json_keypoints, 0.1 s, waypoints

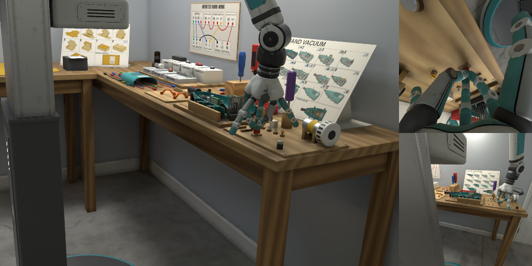R 469 -313 890, 1 19 -98, 0 98 19, 0, tips 0 -2 144, 107 -35 134, 7 8 147, -5 9 150, -107 -35 134. Base. Camera -221 -1229 1179, 46 84 -27, 88 -47 4
{"arm": {"points": [467.8, -335.8, 1007.3, 468.9, -322.8, 887.6, 469.0, -303.2, 891.4], "thumb": [0.0, -2.0, 144.0], "index": [106.5, -34.8, 133.7], "middle": [7.0, 8.4, 147.3], "ring": [-5.4, 8.5, 149.8], "little": [-107.1, -34.5, 134.3]}, "base": [0.0, 0.0, 0.000]}

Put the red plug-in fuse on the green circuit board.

{"arm": {"points": [468.2, -334.5, 1007.7, 468.9, -321.6, 888.0, 468.9, -301.9, 891.7], "thumb": [0.0, -0.1, 143.1], "index": [106.5, -34.7, 133.7], "middle": [1.8, 2.0, 143.3], "ring": [0.4, -1.1, 144.4], "little": [-107.1, -34.4, 134.4]}, "base": [0.0, -1.0, 0.000]}
